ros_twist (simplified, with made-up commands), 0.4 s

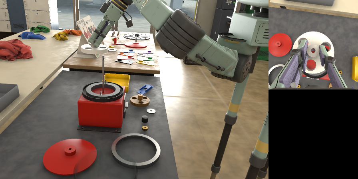R 740 -67 361, 55 8 -83, 14 -99 0, 24. Base. Camera 568 794 554, 1 -91 -42, -100 -4 6

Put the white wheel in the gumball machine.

twist: {linear: {x: -0.071, y: -0.033, z: -0.034}, angular: {x: 0.00, y: 0.00, z: 0.08}}
gripper: {position: 0.000}
cmd_vel: {linear: {x: 0.000, y: 0.000}, angular: {z: 0.000}}
